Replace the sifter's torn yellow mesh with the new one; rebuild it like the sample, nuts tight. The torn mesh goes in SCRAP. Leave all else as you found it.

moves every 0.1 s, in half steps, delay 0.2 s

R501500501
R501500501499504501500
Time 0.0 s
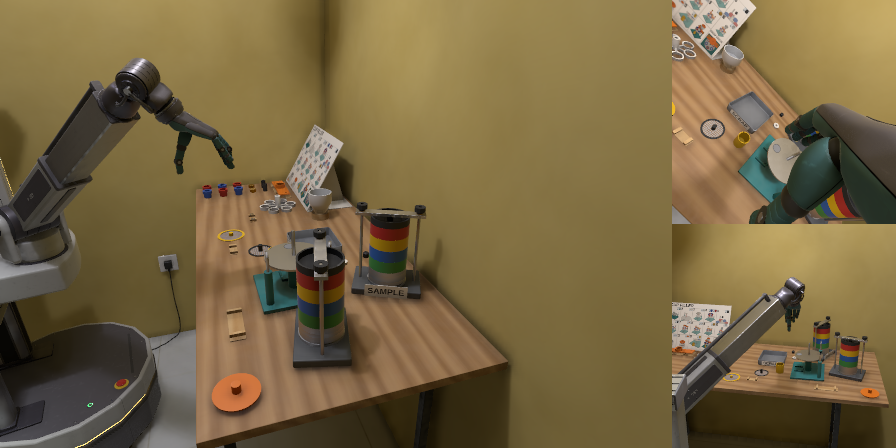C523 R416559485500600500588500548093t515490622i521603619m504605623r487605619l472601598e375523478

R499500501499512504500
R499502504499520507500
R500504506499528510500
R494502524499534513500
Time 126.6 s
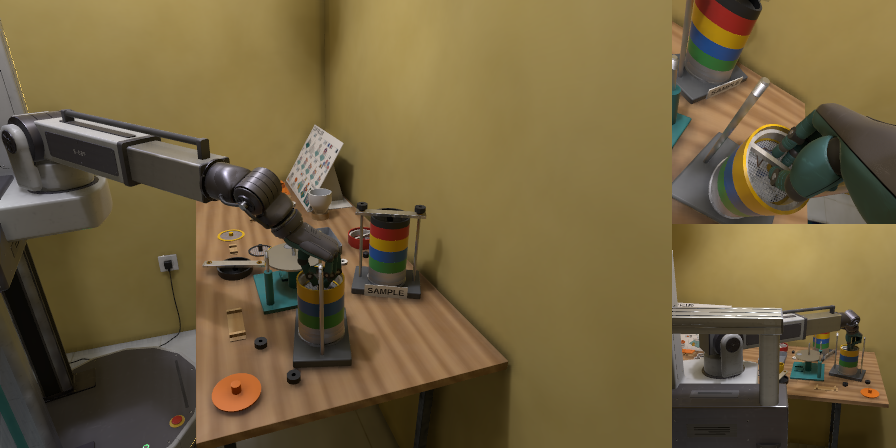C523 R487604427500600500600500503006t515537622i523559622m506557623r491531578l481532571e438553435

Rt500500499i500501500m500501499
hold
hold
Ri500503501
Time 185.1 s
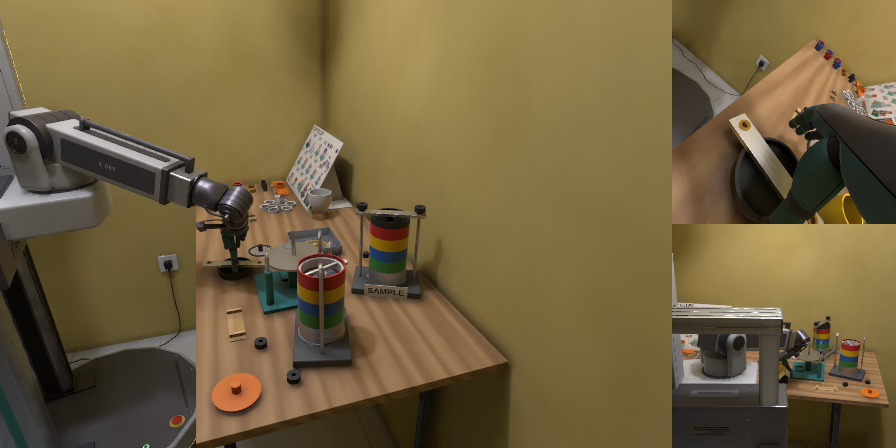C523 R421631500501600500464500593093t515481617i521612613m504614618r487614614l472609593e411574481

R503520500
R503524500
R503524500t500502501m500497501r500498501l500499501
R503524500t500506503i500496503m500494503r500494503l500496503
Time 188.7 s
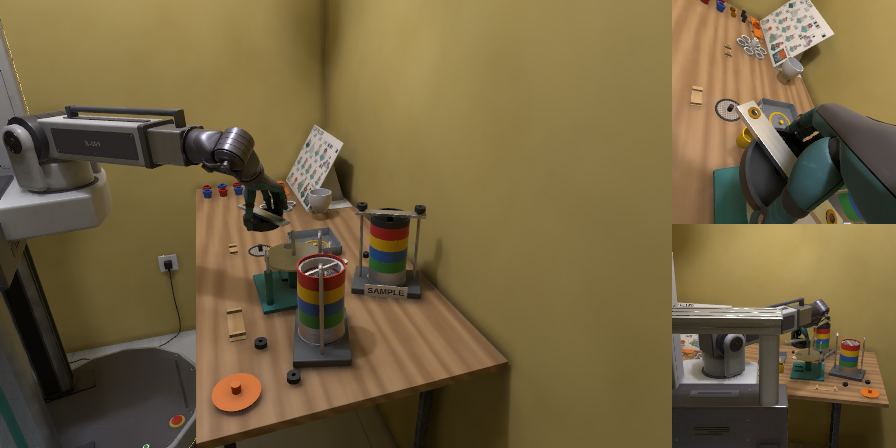C523 R450591482499600500540500592093t515491622i521600620m504599623r487595619l472595602e419543465

R571464435499532499500
R564456434499532499500
R560452433499532499500t497509501m500492501
R555452432499532499500
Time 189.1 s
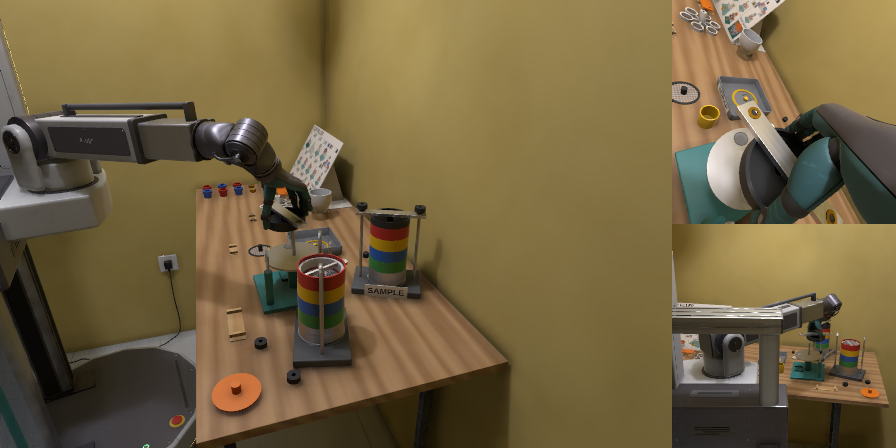C523 R466584467499600500561500579093t515491622i521600620m504599623r487595619l472595602e429537454

R554458427499532499500
R552470423499530499500
R552486420499530499500
R549508421499530499500
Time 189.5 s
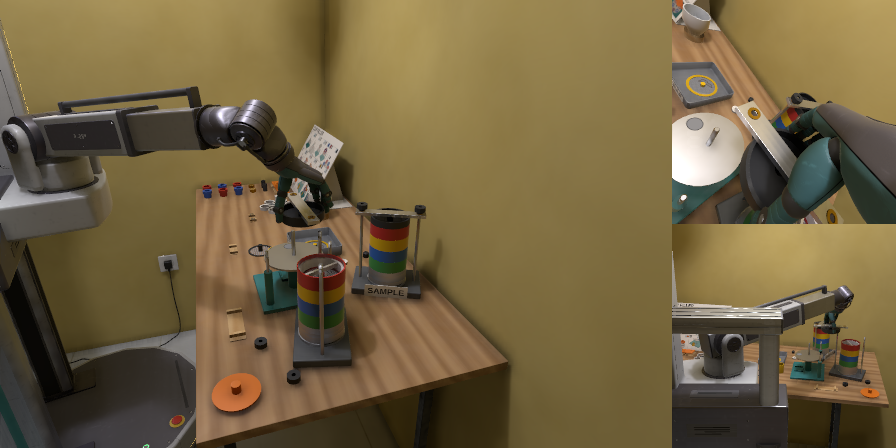C523 R478575452499600501578500563093t514491622i521600620m504599623r487595619l472595602e436529443

R545526425497528500500t499509501r501498501
R536536438497522500500
R527536457499514499500
R517526475499508499500
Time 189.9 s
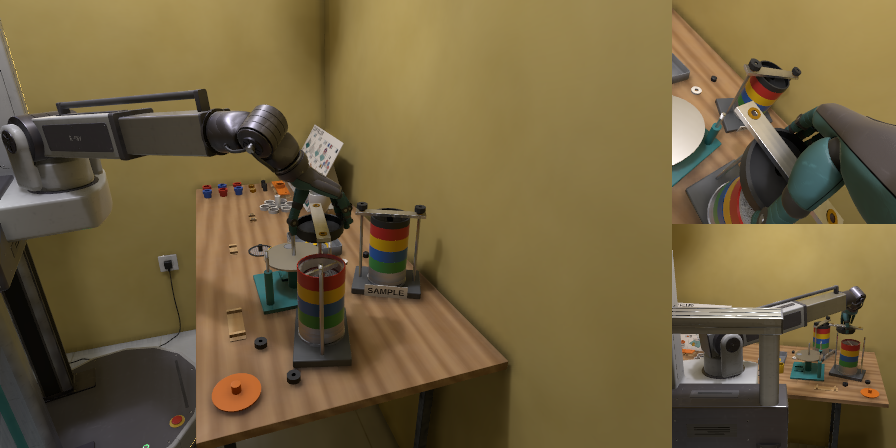C523 R487577435499600501589501545093t514491622i521600620m504599623r487596619l472595602e442529432

hold
Rt500509501
R500500503
hold
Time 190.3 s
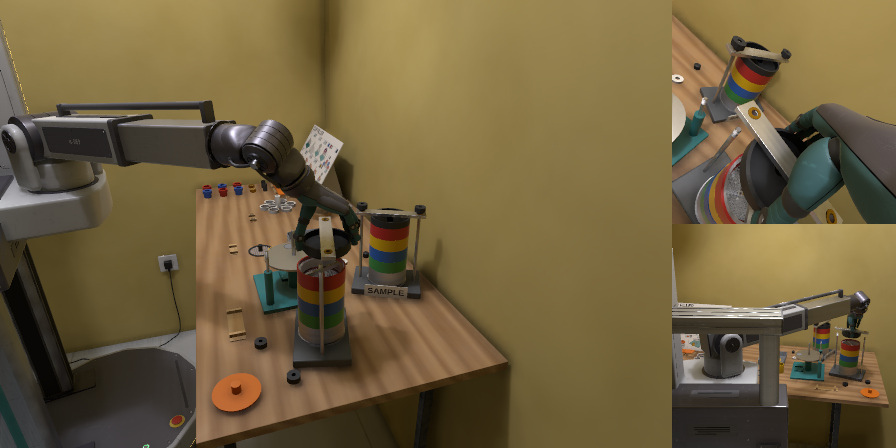C523 R490582430500600500592500540093t514491622i521600620m504599623r488596620l472595602e445534427

hold
hold
R502498504
hold
R500498503
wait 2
R490506499
R480514496497500500500
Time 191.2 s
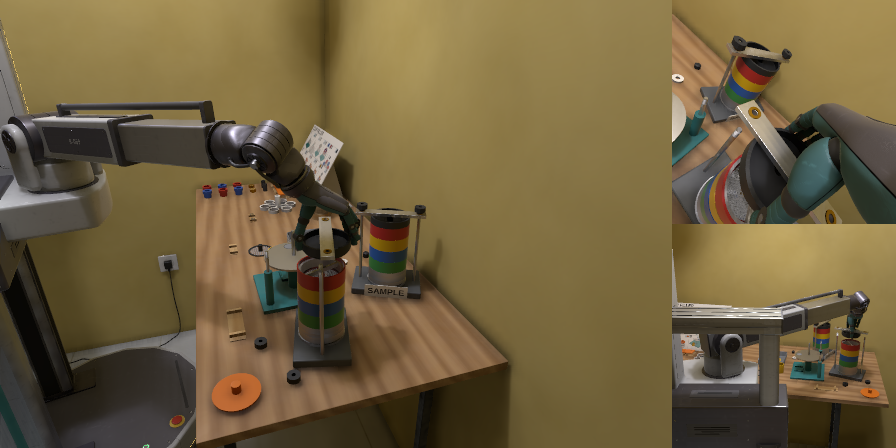C523 R490582430500600500592500540093t515491622i521600620m504599623r488595620l472595602e445534428

R484516497
R496514499
R500512500
R500510503
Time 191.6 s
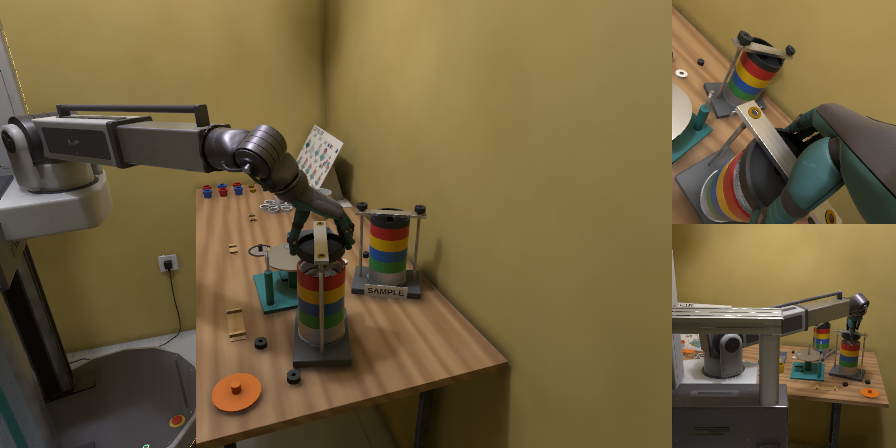C523 R487584429500600499592501540093t515491622i521600620m504599623r488595620l472595602e442536427

hold
hold
R501498501
hold
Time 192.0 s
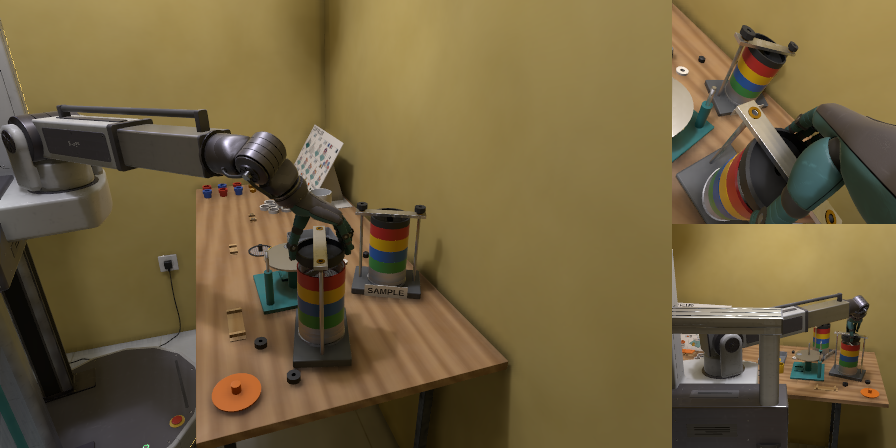C523 R487586429500600499592501540093t515491622i521600620m504599623r488595620l472595602e442538427

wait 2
R500502503
R500506503
R500508503
R503508503500502500500
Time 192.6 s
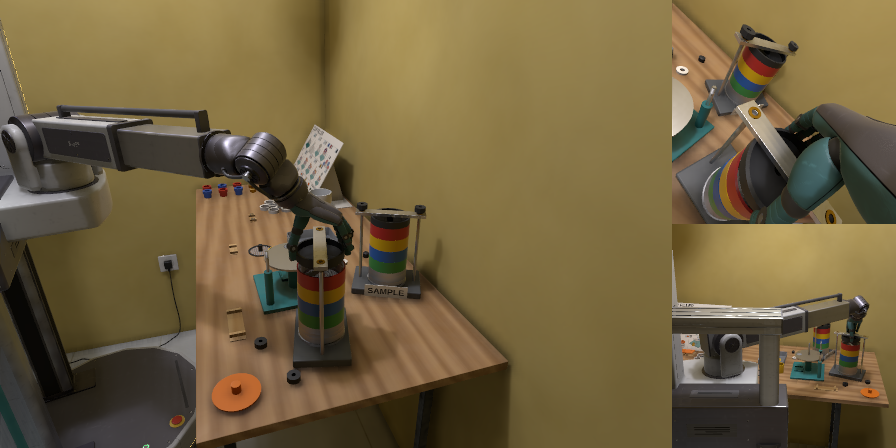C523 R487587429500600499592501540093t515491622i521600620m504599623r488595620l472595602e442538427

R503510503
R500510503
R500508503
R501504501
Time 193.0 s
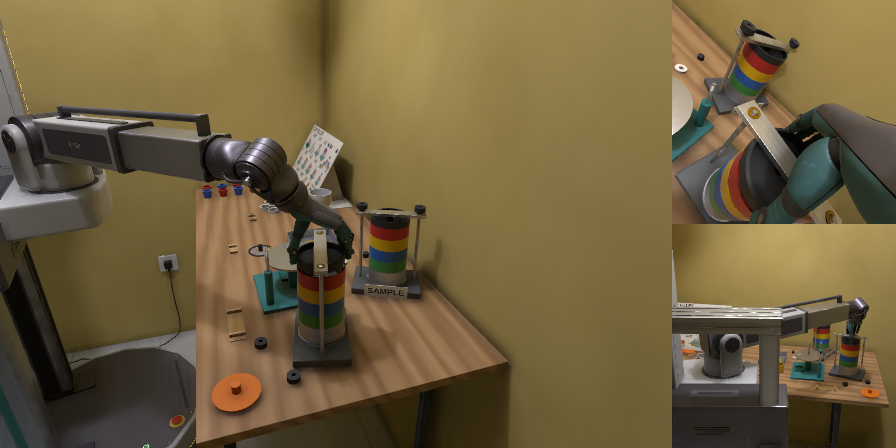C523 R487589429500600499592501539093t515491622i521600620m504599623r488595620l472595602e442540427

R501504501
R501504501
R501506501
R501506501
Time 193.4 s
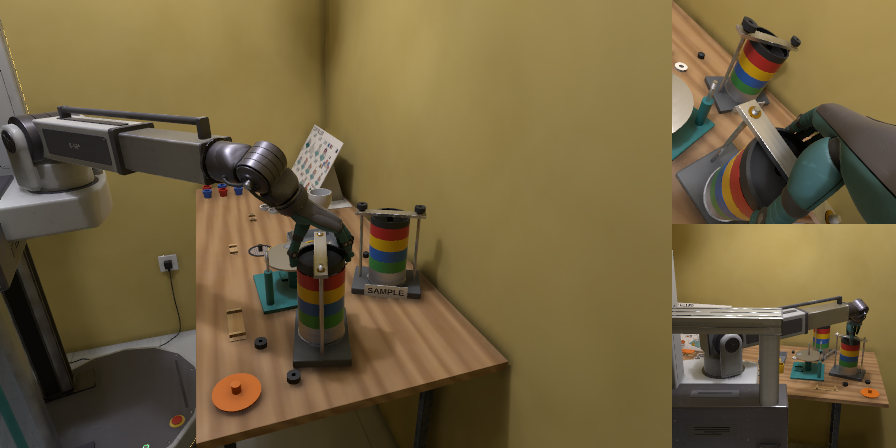C523 R487591429500600499592501539093t515491622i521600620m504599623r488595620l472595602e442541427

R500506503
R500506503
R500506503
R501498501i499494502m501492500r500497501
